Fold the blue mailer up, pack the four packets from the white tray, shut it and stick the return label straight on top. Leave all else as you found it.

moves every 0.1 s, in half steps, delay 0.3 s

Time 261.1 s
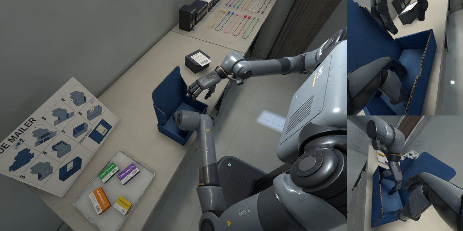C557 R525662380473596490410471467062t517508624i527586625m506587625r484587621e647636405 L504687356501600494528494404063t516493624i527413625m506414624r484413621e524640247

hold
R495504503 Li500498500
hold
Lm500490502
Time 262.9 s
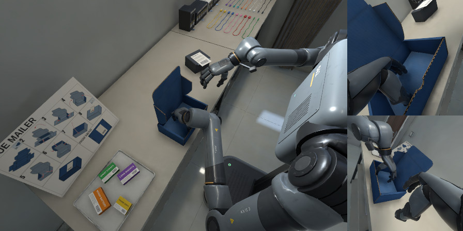C557 R540653396476597494405476479062t517508624i527586625m506587625r484586621e661628405 L505684359496600501552503414067t516493624i527413625m506405626r484413621e530645248

R449438578496486507500 L484498531522466520500
R449438576496488507500 L474502528516480517500
R448436573497488510500 L474504522508492510500
R448436573497488510500 L472502520503498503500
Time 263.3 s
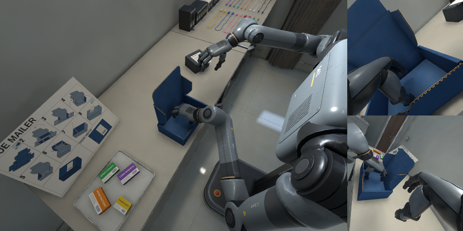C557 R535640413473596492408472474062t517508624i527586625m506587625r484586621e659620413 L505681366479597515577526441062t516493624i527414624m506413625r484413621e546653255

R449436576498488508500 L468500521
R459448564498490506500 L460500525
R479474532499494504500 L453500529500498500500
R496494507 L451500531
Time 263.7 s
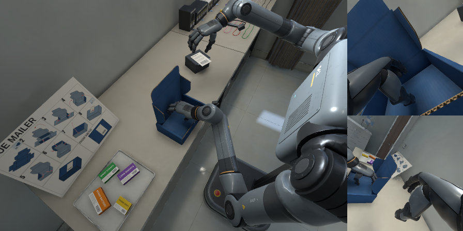C557 R522624432467593486414464465062t517508624i527586625m506587625r484586621e639616424 L497682372472594518579534448062t516493624i527414624m506414624r484413621e546653261

R502498501 L451498531499498502500
L449500528e470486536
L447500530502496501500e468484535
R498502499 L458498526
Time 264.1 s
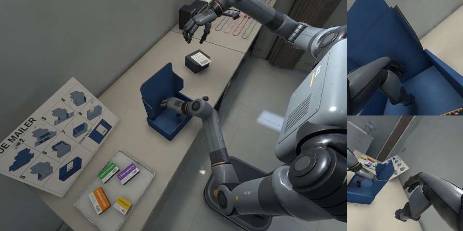C557 R520620436466593484415463462062t517508624i527586625m506587625r484586621e634615426 L488682378472594518579533449062t516493624i527414624m506414624r484413621e542652267

L476492514500498500500
R501500498 L497480497499498498500
L522456481497500495500
L537438470492500490500
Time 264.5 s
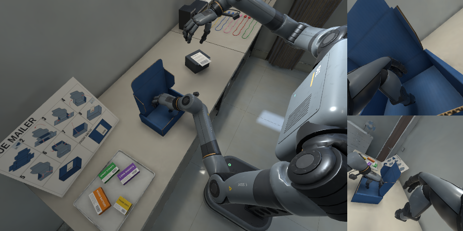C557 R520620436466593485415463462062t517508624i527586625m506587625r484586621e634615426 L478681383471594518580534450062t516493624i527414624m506414624r484413621e536649275

L538424466490500483500
L531414461487502480500
L516416446486506482500e481494493
L496424429489510485500
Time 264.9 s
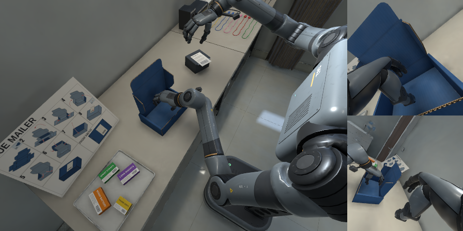C557 R520620436466593485415463462062t517508624i527586625m506587625r484586621e634615426 L483671379477596514582527450062t516493624i527414624m506414624r484413621e536650274

L474436409493516488500
R499498498 L458448398494520492500
L451452394493520494500
L451450396493518494500
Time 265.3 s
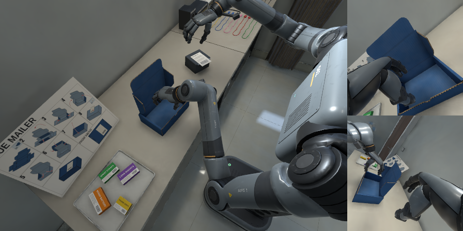C557 R520621436466593484415463463062t517508624i527586625m506587625r484586621e634615426 L485654366489599508582513444062t516493624i527414624m506414624r484413621e534649271

L452448401493514494500
L451442404494506492500
R502500501 L451438409492496492500
L458444423492492492500
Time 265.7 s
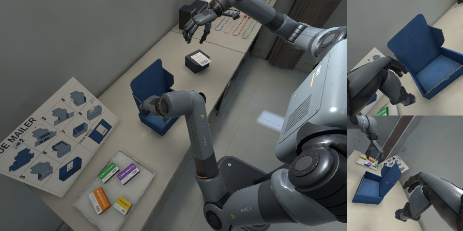C557 R519620435466593485415463462062t517508624i527586625m506587625r484586621e634615426 L475643343495600505573507432062t516493624i527414624m506414624r484413621e530647258

L478470459495494495500
hold
L500500500
hold
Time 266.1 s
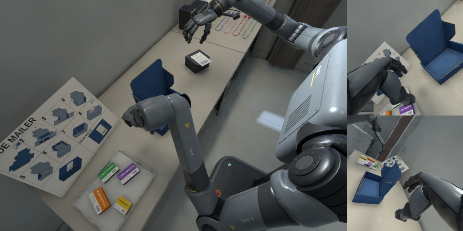C557 R520620436466593485415463462062t517508624i527586625m506587625r484586621e634615426 L466631325500600500574500433062t516493624i527414624m506414624r484413621e523642253

hold
hold
R501498498 L501500498
R501496496 L501498496
